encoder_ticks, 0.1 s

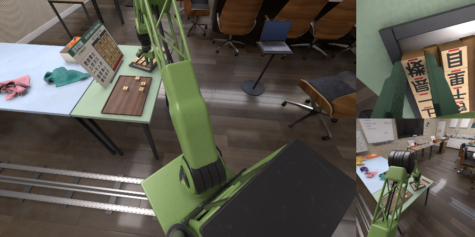R joints 14 46 94 0 40 47, 892 -206 23, 0 0 -100, 87 50 0, 27. Torso joints 539. Base. Camera -1 154 669, 47 -33 -82, -57 -82 0
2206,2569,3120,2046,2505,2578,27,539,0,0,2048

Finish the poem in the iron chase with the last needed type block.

2206,2569,3121,2047,2503,2579,21,539,0,0,2048
